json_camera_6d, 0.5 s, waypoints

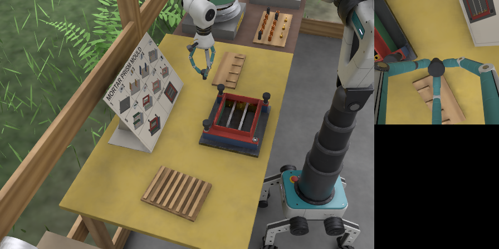R 73 -225 1589, 4 66 75, -28 -71 65, 24, tips 0 -19 198, 15 10 199, -16 10 199. Base. Camera 1166, -4 -67 -74
{"arm": {"position": [0.073, -0.225, 1.589], "rotation": [-0.958, 0.240, -0.158, -0.284, -0.707, 0.647], "gripper": 0.024, "thumb": [0.000, -0.019, 0.198], "index": [0.015, 0.010, 0.199], "middle": [-0.016, 0.010, 0.199]}, "base": [0.000, 0.000, 0.000]}

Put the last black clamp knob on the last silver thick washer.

{"arm": {"position": [0.137, -0.163, 1.480], "rotation": [-0.524, 0.641, -0.561, -0.851, -0.366, 0.376], "gripper": 0.025, "thumb": [0.000, 0.009, 0.187], "index": [-0.021, -0.012, 0.180], "middle": [0.020, -0.012, 0.181]}, "base": [0.000, 0.000, 0.000]}
